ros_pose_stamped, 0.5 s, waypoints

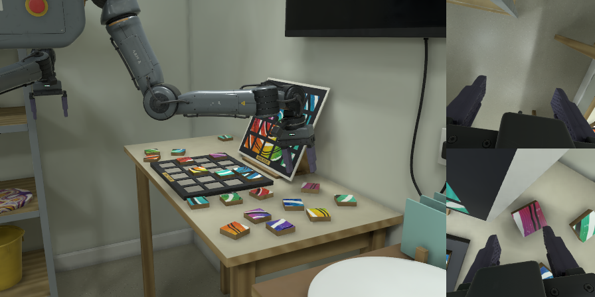R -219 -711 867, -12 -15 -98, -81 -55 18, 62. L 457 -78 967, 0 0 -100, 0 -100 0, 94. Base. Camera -1185 -17 1246, 88 -40 -26, -42 -91 -1
right_pose: {position: {x: -0.2188, y: -0.7106, z: 0.8675}, orientation: {x: 0.880, y: -0.465, z: -0.019, w: 0.094}}
right_gripper: {position: 0.0619}
left_pose: {position: {x: 0.4567, y: -0.0778, z: 0.9671}, orientation: {x: 1.000, y: 0.000, z: 0.000, w: 0.000}}
left_gripper: {position: 0.0940}
base: {forward: 0.0000, left: 0.0000, turn_left: 0.000}

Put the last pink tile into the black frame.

right_pose: {position: {x: -0.2394, y: -0.7313, z: 0.8573}, orientation: {x: 0.936, y: -0.353, z: 0.000, w: 0.002}}
left_pose: {position: {x: 0.4565, y: -0.0778, z: 0.9671}, orientation: {x: 1.000, y: 0.000, z: 0.000, w: 0.000}}
base: {forward: 0.0001, left: -0.0002, turn_left: 0.000}
